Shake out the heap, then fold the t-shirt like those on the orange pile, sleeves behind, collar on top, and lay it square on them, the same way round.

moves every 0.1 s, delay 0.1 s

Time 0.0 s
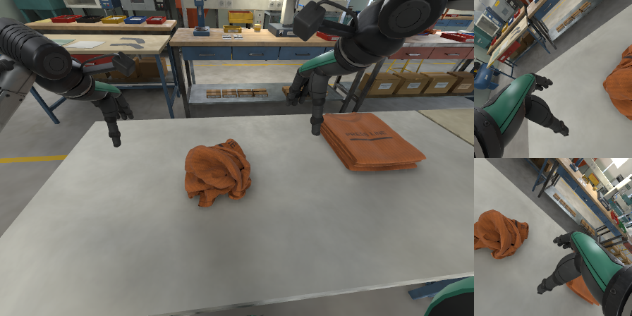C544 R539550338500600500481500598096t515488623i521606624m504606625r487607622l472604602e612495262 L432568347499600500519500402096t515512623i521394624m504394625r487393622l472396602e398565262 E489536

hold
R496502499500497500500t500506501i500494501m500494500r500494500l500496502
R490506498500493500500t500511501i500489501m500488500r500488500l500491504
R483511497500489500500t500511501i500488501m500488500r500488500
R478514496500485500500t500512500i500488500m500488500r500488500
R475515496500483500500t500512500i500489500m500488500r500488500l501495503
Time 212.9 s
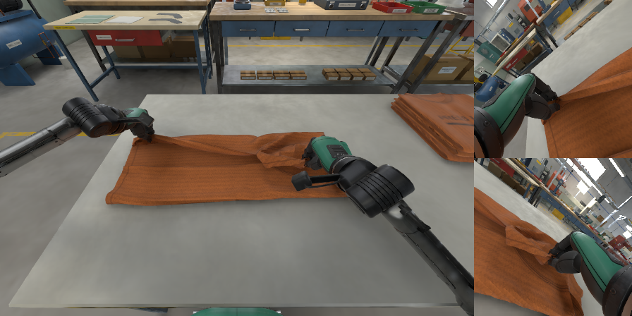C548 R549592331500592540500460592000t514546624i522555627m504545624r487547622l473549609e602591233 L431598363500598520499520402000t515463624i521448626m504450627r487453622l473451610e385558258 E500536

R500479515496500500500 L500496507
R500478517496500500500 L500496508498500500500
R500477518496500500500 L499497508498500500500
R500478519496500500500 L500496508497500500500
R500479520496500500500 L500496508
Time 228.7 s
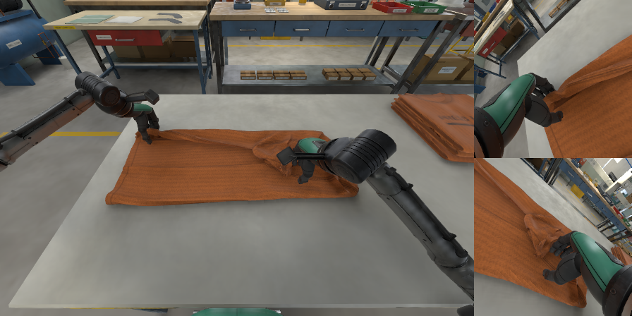C548 R543596325500600506500494600040t515519625i521575626m504574625r488575622l472577609e600588246 L431600364500600491500491400040t515481624i521426625m504425625r488425622l472423609e392558268 E500536

R503500483493500500500 L500500476496500500500
R503498483496500500500 L499499476
R503496484 L500498475
R503493485 L500497475
R505490490 L499493477500500500500e487490484
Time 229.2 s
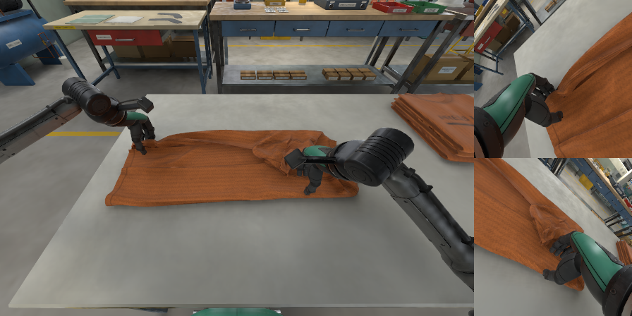C548 R545595316499600498500502600040t515519625i521575626m504574625r488575622l472577609e603587244 L431599351500599487500487401040t515481624i521426625m504425625r488425622l472423609e386556260 E500536

R508486495501500500500 L498490481501500500500e488488485
R513484499502500500500 L498487486503500500500
R516484500502500500500 L498486490
R518484501502500500500 L498485493502500500500
R518483502502500499500 L498484495502500500500
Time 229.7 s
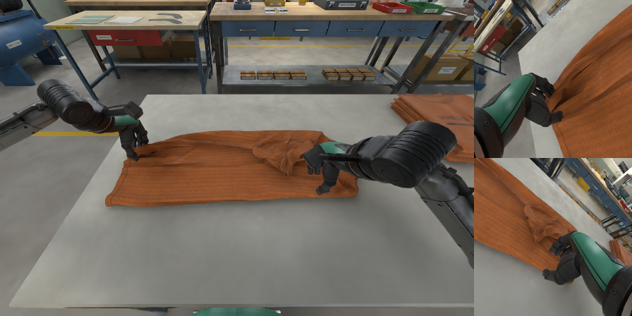C548 R551588314499600500500500600040t515519625i521575626m504574625r488575622l472577609e607584242 L430594344500600490500490400040t515481624i521426625m504425625r488425622l472423609e381551254 E500536

R519483502 L498484496502500500500
R519483501501500500500 L497484496502500500500
R519484501501500500500 L497484496
R518484501501500500500 L498484496501500500500
R518484501501500500500 L498484496
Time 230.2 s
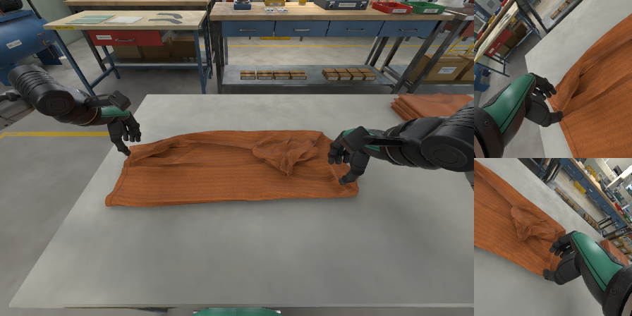C548 R561579315500600503500497600040t515519625i521575626m504574625r488575622l472577609e610581240 L429585341500600494500494400040t515481624i521426625m504425625r488425622l472423609e379548251 E500536

R518484502501500500500 L497485497502500500500
R518484502501500500500 L497485497
R519484501e511488497 L498485496501500500500
R519484501501500499500e515482494 L498484496501500500500
R518483502e512485496 L498484497501500500500
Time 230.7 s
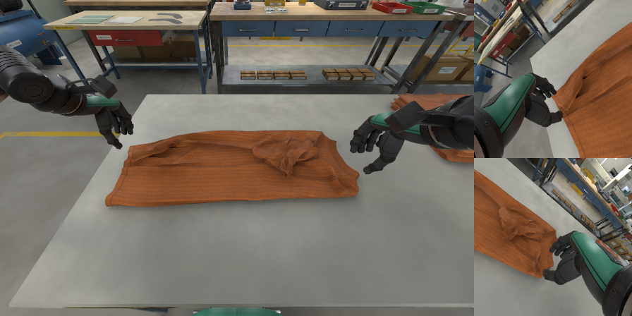C548 R571571316499600504500496600040t515519625i521575626m504574625r488575622l472577609e615576238 L427577340500600497500497400040t515481624i521426625m504425625r488425622l472423609e378545249 E500536

R518483502502500500500e506492498 L498484497502501500500
R519484501 L497485497
R519484501 L497485497501500500500
R518484502501501500500e507489498 L498484498
R514487501e509487495 L498487498501500500500
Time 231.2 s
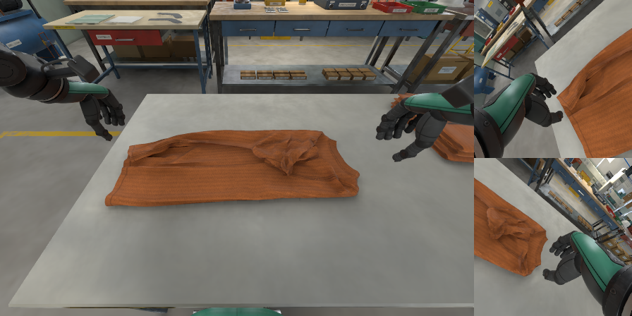C548 R580562317499600507500493600040t515519625i521575626m504574625r488575622l472577609e618572238 L426569338500600499499499400040t515481624i521426625m504425625r488425622l472423609e377543248 E500536

R510491500e508488495 L499491498
R505495500 L499496499
R502498501
hold
hold
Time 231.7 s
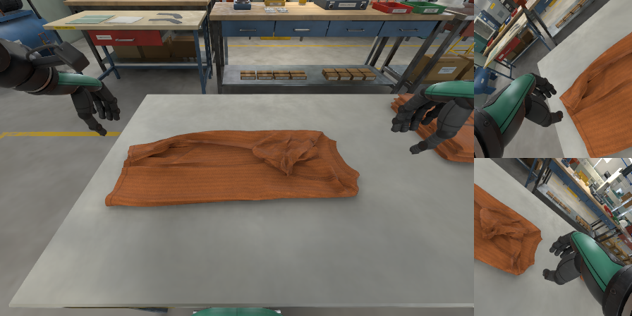C548 R584559317499600507501493600040t515519625i521575626m504574625r488575622l472577609e620568237 L426566338500600500499500400040t515481624i521426625m504425625r488425622l472423609e377542248 E500536

R493502502 L500499499
R484505504
R476508507
R472510509
R470511509500499500500
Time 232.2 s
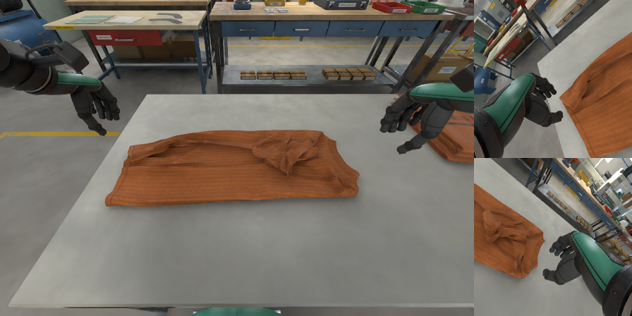C548 R577561320500600507501493600040t515519625i521575626m504574625r488575622l472577609e620566240 L426566338500600500499500400040t515481624i521426625m504425625r488425622l472423609e377542248 E500536

R470511509 L500500500
R470511509500500500500
R470512509
R471512509
R471513510
